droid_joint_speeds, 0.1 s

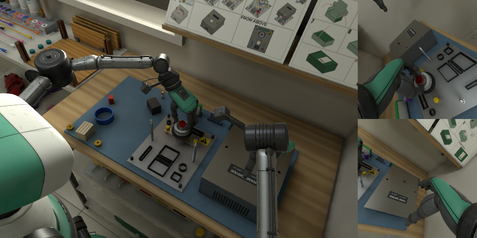R joints 127 54 -91 96 87 -77 33, 581 -207 259, 0 -1 -100, 98 19 0, 96, tips 15 -12 123, 21 106 124, 4 106 125, -13 107 122, -28 104 102. L joints 109 40 -94 80 118 -63 -40, 588 98 107, -1 1 -100, -27 96 1, 33, tips 15 -23 125, 24 -71 125, 7 -71 125, -10 -40 66, -21 -39 60. Torso joints 187. Base. Camera 179 -357 811, 44 50 -75, 78 -62 4

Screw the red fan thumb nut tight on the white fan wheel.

[0.00, 0.00, 0.00, 0.01, 0.00, 0.00, 0.01, 0.00, 0.000, 0.000, 0.000, 0.000, 0.000, 0.000, 0.000, 0.000, 0.000, 0.000, 0.000, 0.000, 0.000, 0.000, 0.000, 0.47, 0.21, -0.53, 0.78, -1.27, 0.59, 2.62, 0.66, 0.000, 0.000, 0.000, 0.000, 0.000, 0.000, 0.000, 0.000, 0.000, 0.000, 0.000, 0.000, 0.000, 0.000, 0.000, 0.002, 0.000, 0.000, 0.00]
